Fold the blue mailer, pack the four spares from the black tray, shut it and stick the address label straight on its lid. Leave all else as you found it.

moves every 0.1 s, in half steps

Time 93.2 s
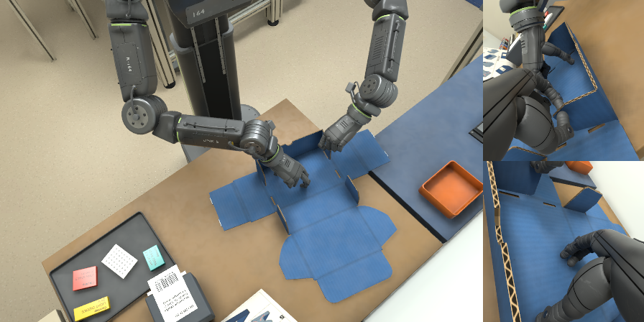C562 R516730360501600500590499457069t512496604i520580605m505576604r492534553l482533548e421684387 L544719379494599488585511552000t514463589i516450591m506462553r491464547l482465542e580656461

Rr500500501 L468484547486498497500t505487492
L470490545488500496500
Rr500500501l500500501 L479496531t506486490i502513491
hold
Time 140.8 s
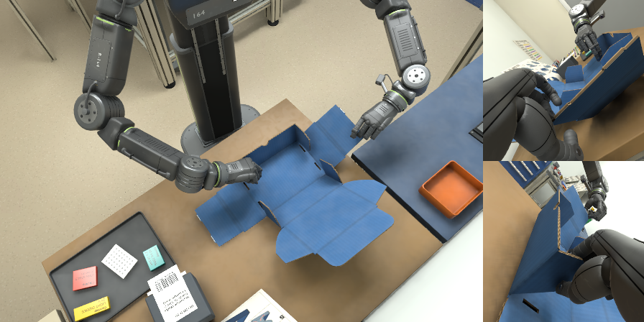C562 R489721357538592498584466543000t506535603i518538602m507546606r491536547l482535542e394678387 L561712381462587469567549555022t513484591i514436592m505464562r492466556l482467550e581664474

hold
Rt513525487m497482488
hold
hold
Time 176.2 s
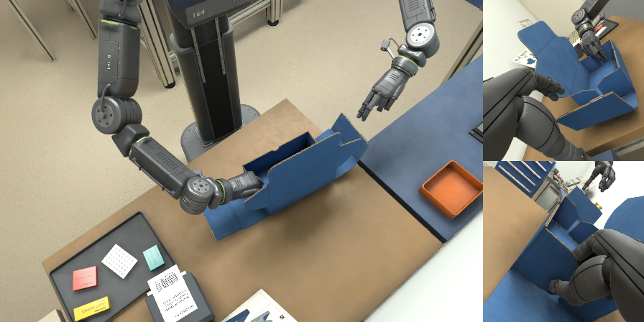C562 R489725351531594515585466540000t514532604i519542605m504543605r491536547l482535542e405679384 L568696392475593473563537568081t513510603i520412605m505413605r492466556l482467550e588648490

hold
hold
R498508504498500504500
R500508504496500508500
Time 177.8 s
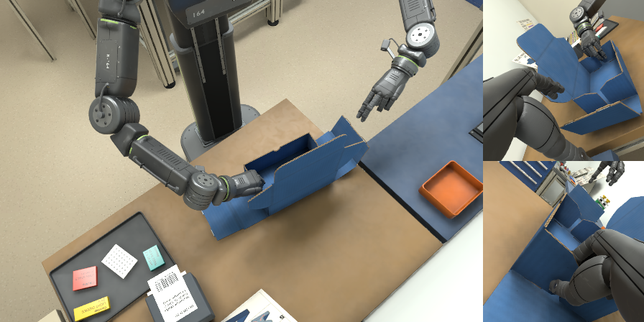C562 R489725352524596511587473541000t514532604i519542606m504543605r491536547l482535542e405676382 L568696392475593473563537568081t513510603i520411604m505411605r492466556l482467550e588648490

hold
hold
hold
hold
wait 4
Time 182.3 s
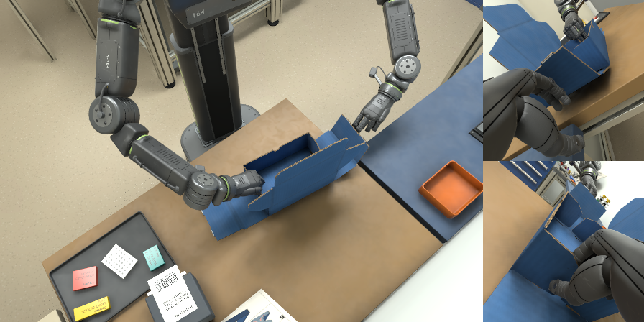C562 R490725352524596511588474541000t514532604i519543606m505543605r491536547l482535542e405677382 L567723393472591470562541567042t513487604i520433605m505433605r492466556l482467550e583661486

L459502476490508508500
Rt500517493 L457478474485514515500e483532479
L459460474483518517500e483530479
L457448472485522517500e485524473
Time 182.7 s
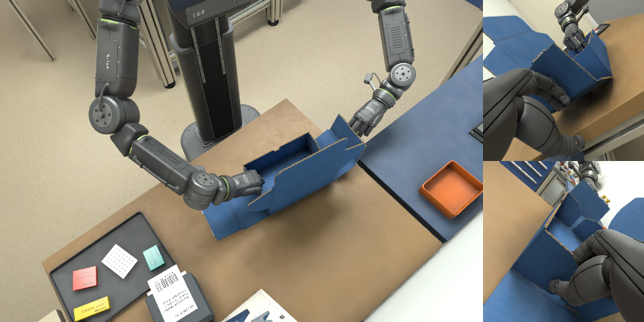C562 R489725352524596511587474541000t514532604i519542606m505543605r491536547l482535542e405677382 L560721389464587466563549560042t513487604i520433605m505433605r492466556l482467550e581666483

L455448472487522515500
L465462477492518510500
hold
hold
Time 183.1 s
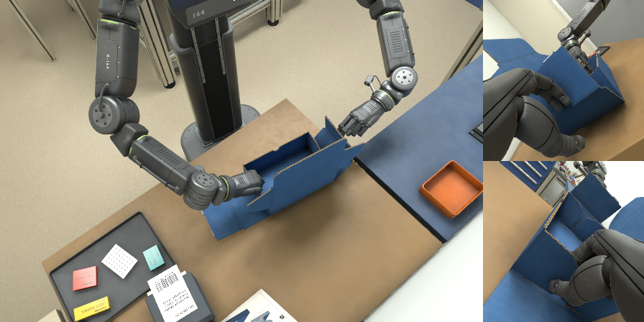C562 R489725352524596511587474541000t514532604i519542606m505543605r491536547l482535542e405677382 L554714385455582466565557550041t513487604i520434605m505433605r492466556l482467550e580668478

hold
hold
R498510502 L477488487496508504500
L457478474492514508500
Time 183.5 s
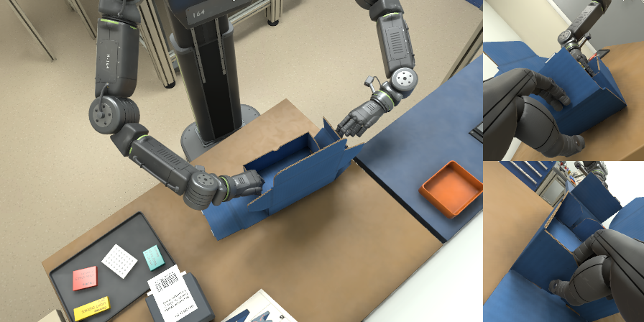C562 R490725352524596511587474541000t514532604i519542606m505543605r491536547l482535542e405677382 L552713384453581466566558548041t513487604i520434605m505433605r492466556l482467550e579668477

R498512502 L438474462492520510500i501499500e474524451
L430482459494520508500
L432494463498516506500
L439504466498514502500i500498501
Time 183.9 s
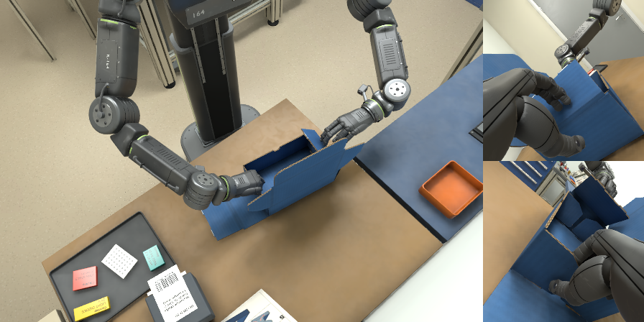C562 R490725352524596511587473541000t514532604i519542606m505543605r491536547l482535542e405677382 L542711378446578469567563539042t513488604i520434605m505433605r492466556l482467550e575672469

L449508474500510500500
L459508480500508500500
Rt501518493 L473506487
L486502495500502500500
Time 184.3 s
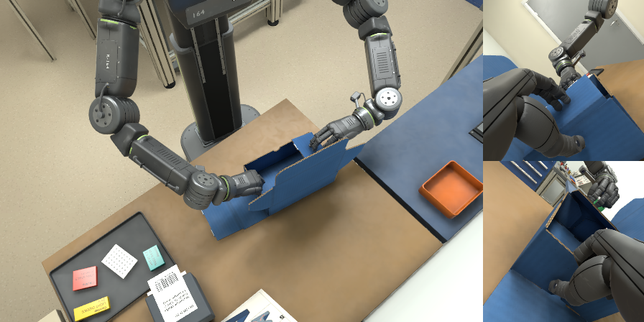C562 R490725352524596510587474541000t514532604i519542606m505543605r491536547l482535542e405677382 L536712375444578471569563536042t513488604i520432606m505433605r492466556l482467550e572674464

hold
L498500500
Li500500499
hold
R496514502 L498502500502500496500t500494500i500506499m500505500
L498506498506500488500t500489500i500512500m500511500
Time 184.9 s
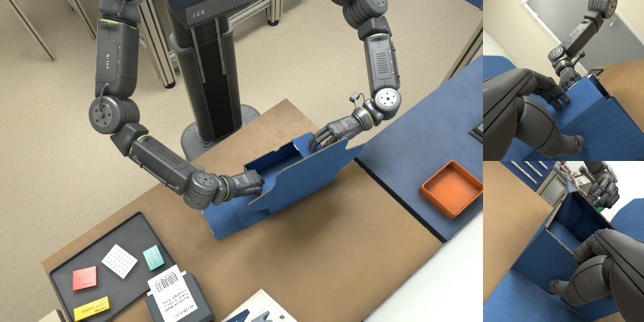C562 R490725352524596510587474541000t514532604i519542606m505543605r491536547l482535542e405677382 L535712375444578471569563536041t513487604i520434605m505434605r492466556l482467550e572674464

L496510498511500480500t500495500i500502500m500502500
L496512498513500473500t500494499i499501500m500502499r500500498l500500499
L496514498515500471500l500500498
L496516498517500469500t500493499i500504500m500505500r500500498e513468485
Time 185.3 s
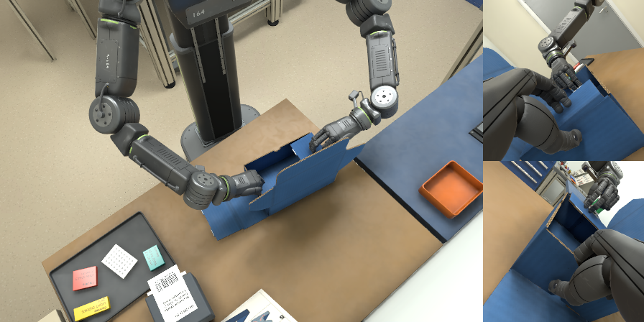C562 R489725352524597510587474541000t514532604i519542606m505542605r491536547l482535542e405677382 L535714375455586477576551540030t513480604i519438605m505437605r492466554l482467549e573671463

L496518498517500467500i500505499m500506499e513466481
L498520498517500467500r500500499e511464480
R498514502 L498522498517500469500m500505499
L498520498515500471500
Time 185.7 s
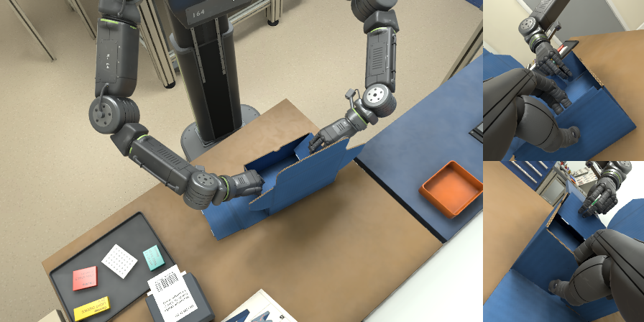C562 R489725352524597510587474541000t514532604i519542606m505542605r491536547l482535542e405677382 L536717375471595485584533543022t513476604i520442604m505442604r492466553l482467548e575665460

L498518498511500478500i500502500
L498516500507500484500t500497499i500503500
L500512500t500495499i500503500m500502500
Lt501494499i500503500m500503500r500500499l501499499
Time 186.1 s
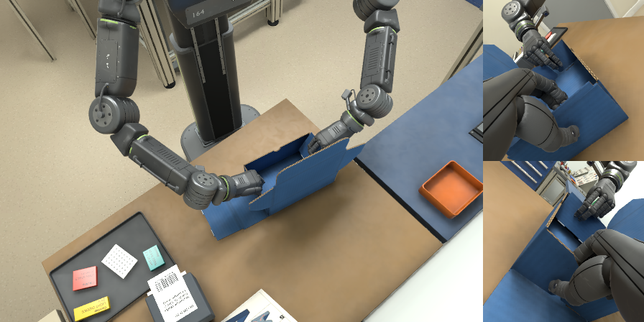C562 R489725352524597510587474541000t514532604i519542606m505542605r491536547l482535542e405677382 L536719375481598490587521545019t513475603i520443604m505443604r492466552l482467548e576663458

Lt501494499i500504500m500503500r500500499
Lt501492498i499504499m500504499
Lt501491498i499505499m500505499l500500499
Lt501490498i499506499r500500499
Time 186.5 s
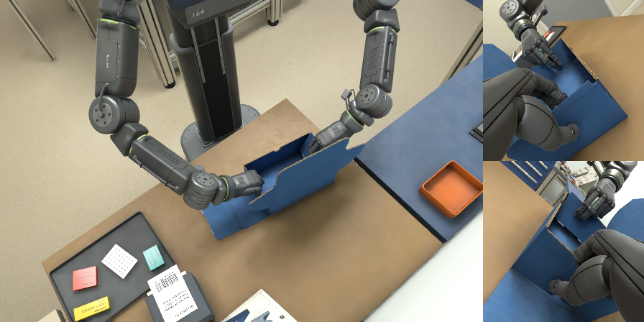C562 R489725352524596510587474541000t514532604i519542606m505542605r491536547l482535542e405677382 L536720375482598490587521545016t513474603i519445604m505445604r492465552l482466547e575662457

L500506500500498502500t501492498i500504499m500504499
L502506502494496512500t500498500i500501500m500501500r499500500
L506508506489492524500t500500499i500500499m500500499r500500501l500500501
L508512506485494531500m500501500
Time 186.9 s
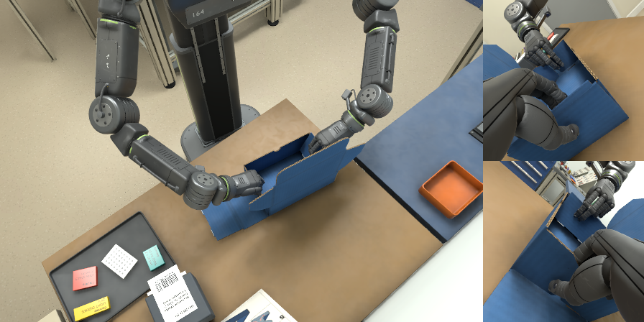C562 R489725352524596510587474541000t514532604i519542606m505542605r491536547l482535542e405677382 L536719375477597487585526546017t513474604i520444605m505444604r491465551l482466547e575664459

L508516506485494529500t500499500i500501500m500501500
Rt502518492m500492495 L508522504489498520500
L506524504i500500501m500502499r500502503l500501502
L504526502504500498500t501491498i499504499m499505498r500502501l500500501
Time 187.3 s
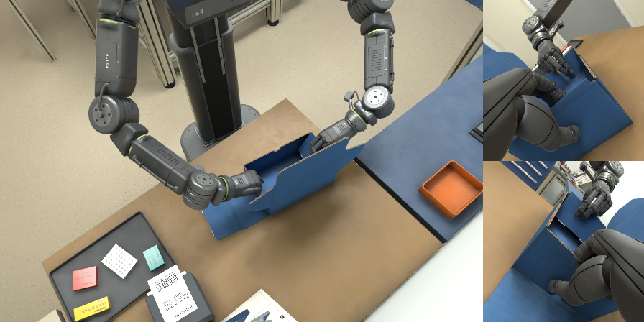C562 R489725352524596510588474541000t515532604i519542606m507542604r491536547l482535542e405677382 L536719375466592480581540544020t512475604i520442605m506442605r492464552l482467548e574669462

Rm497491494 L502526502511498488500t501489497i499505499m499506498r500501499l500500498
L500528500517498479500t501492498i499504499m500505499r500500499l501499498
L500528500519498477500t501494498i500503499r500500499l501499498
L500530500519498475500t501497500i500502500m500503500l501499498
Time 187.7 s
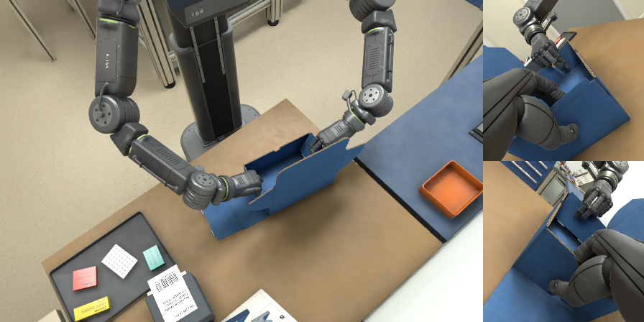C562 R489725352524596510587474541000t515532604i519542606m507542604r491536547l482535542e406677382 L536720375476596484584529546017t513473603i519444605m506444605r491462550l482466546e575666460

L500530500519498477500t500499500i500501500m500502500r500502500e499476472
L500532502517500479500t500500501i500499500m500501500r500503500l500500499
L500532502515500483500t500501500r500503502l500500501
L502530504514500489500r500502504l500501502
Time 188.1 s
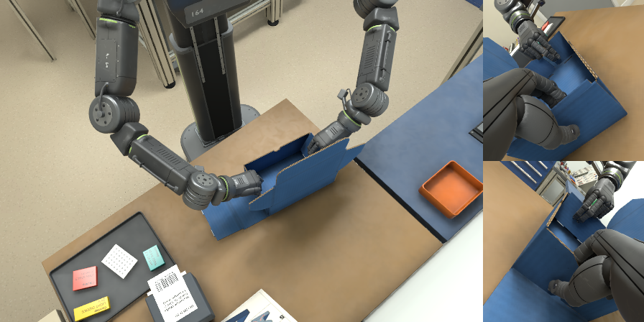C562 R489725352524596510587474541000t515532604i519542606m507542604r491536547l482535542e406677382 L536720375489599491586514548019t513475604i520443605m506444605r491464546l482466545e576661457

Rt502519492i499491497 Lm499500500r500502506
Lt500501500l501501502
Lt500499500m500501500
Ri497494498 Lt500496499i500502500m500503499
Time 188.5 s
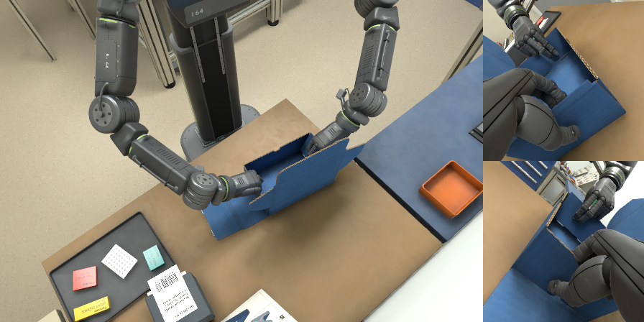C562 R489725352524596510587474541000t515531604i522542606m507541604r491536547l482535542e406677382 L536721375492599493587510549020t513475604i520442605m505443605r491465546l482467547e576660456

Lt500494499i500503500m500504499r500500505l500499499
Lr500500503
Rt502519492i498492497 Lt500496499l500500498
Lr500501504l500500499
L504526506504500506500t501487496i499506499m500507498
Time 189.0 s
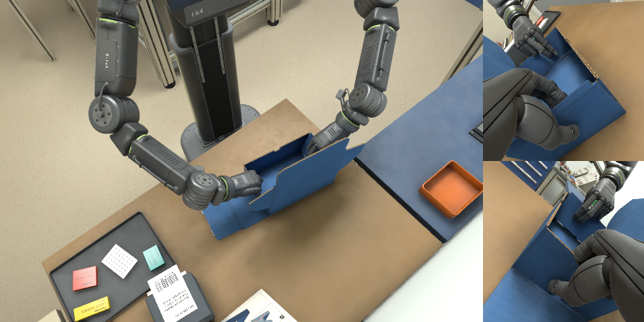C562 R489725352524596510587474541000t515532603i521542606m507542604r491536547l482535542e405677382 L536721375492599493587510548018t513474604i520444605m505444605r491464546l482467545e576660456

L506524506500500510500t503475489i498512496m499512495
L506520506499500514500t504469485i498515495m499515494r500500503l501499499
L506514506497500516500r500500502l501499498
L506510506497498518500t504469485i499515495m500515494r500500501
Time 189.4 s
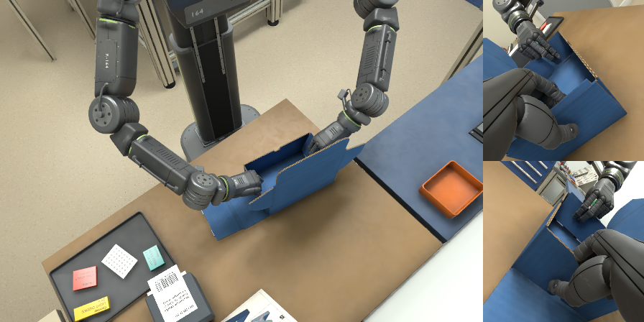C562 R489725352524596510587474541000t515532603i522542606m507542604r491536547l482535542e405677382 L536720375487599490587516547013t513472604i519447604m505447604r491463547l482466544e576661457

Rt503519492i497493497m497492495 L508506506495498520500t504469484m500515493
L508504506495498520500l500499499
Rm499493496 L506500506495498518500r500501499
Rm503497499 Lr500501499
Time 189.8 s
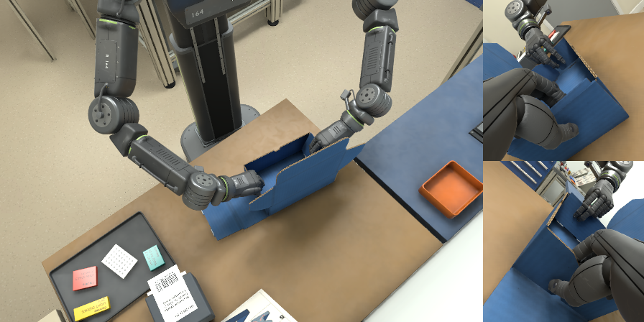C562 R489725352525596510587473541000t515533603i522543606m503543604r491536547l482535542e405677383 L536720375479597487585524547012t513472604i520448605m506447605r491462548l482465543e576664459

R500514504
Ri496491497m500492496 L504502504
Rt500516493i495487494m499491494
hold
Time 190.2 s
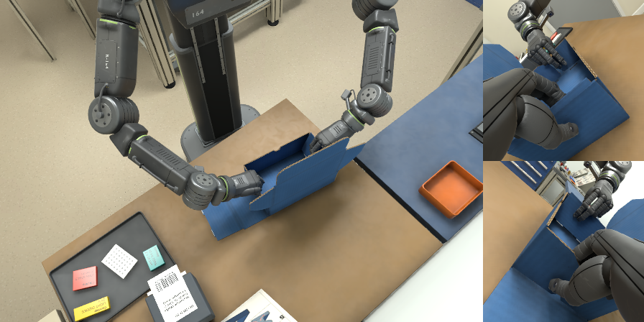C562 R489725352525596510587473541000t515533603i523543606m505543604r491536547l482535542e405677383 L536720375478597486585526547012t513472604i520448605m506447605r491462548l482465543e576664460

hold
Ri493489496m500493497
hold
hold
